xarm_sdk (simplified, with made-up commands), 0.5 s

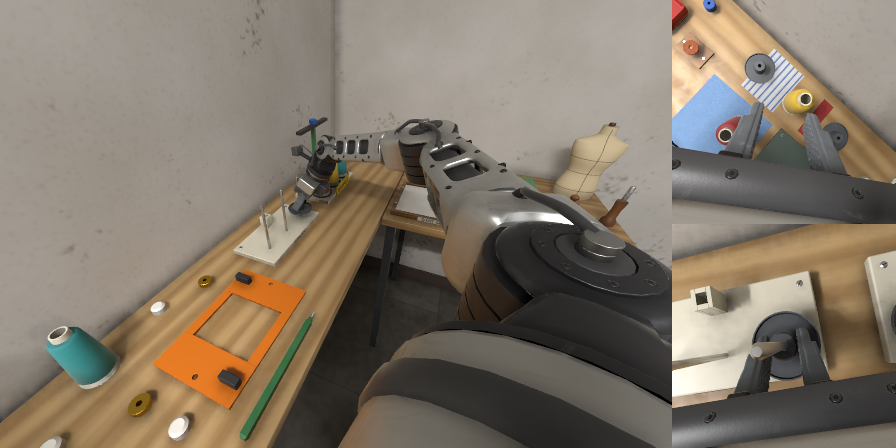R 585 -521 839, 48 14 -87, 28 -96 0, 27. L 366 356 1003, 33 33 -88, 70 -71 0, 42. Base. Head -52 36. Camera 94 -69 1242, 50 -64 -59, -79 -62 0
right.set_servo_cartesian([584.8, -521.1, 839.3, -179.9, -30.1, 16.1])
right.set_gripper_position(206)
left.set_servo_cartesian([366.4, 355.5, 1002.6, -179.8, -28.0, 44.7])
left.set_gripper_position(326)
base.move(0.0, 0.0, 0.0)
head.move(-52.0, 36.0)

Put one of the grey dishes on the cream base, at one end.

right.set_servo_cartesian([585.2, -521.2, 814.1, -180.0, -30.0, 15.6])
right.set_gripper_position(322)
left.set_servo_cartesian([366.3, 355.6, 1002.6, -179.8, -28.0, 44.7])
